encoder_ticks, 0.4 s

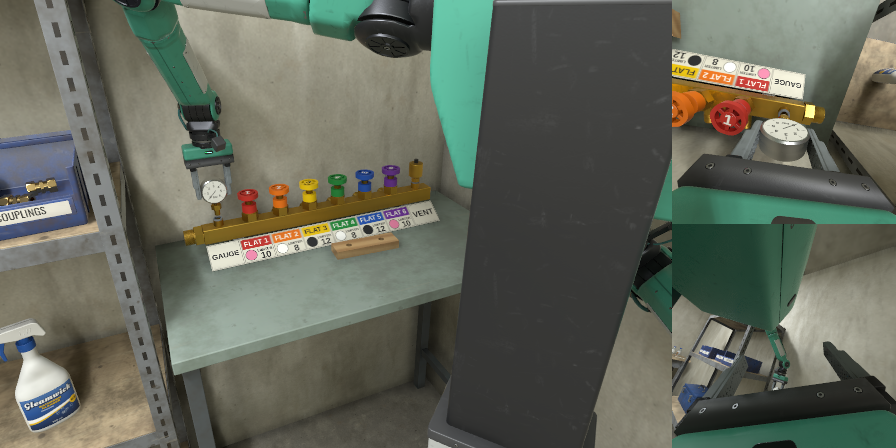R joints -39 1 -19 121 117 -88 50, 157 25 331, -13 79 60, 90 -16 41, 110. L joints 58 110 -106 91 105 -44 25, 189 771 176, 0 0 -100, -79 62 0, 61. Torso joints 881. Base. Camera -581 -16 609, 77 45 -45, 49 -87 -2
1608,2061,1833,3425,3374,1050,2614,110,2704,3300,838,3080,3237,1552,2328,61,881,0,0,2048

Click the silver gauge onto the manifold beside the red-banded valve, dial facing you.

1608,2061,1833,3425,3374,1050,2614,110,2703,3268,803,3055,3254,1587,2316,52,881,0,0,2048
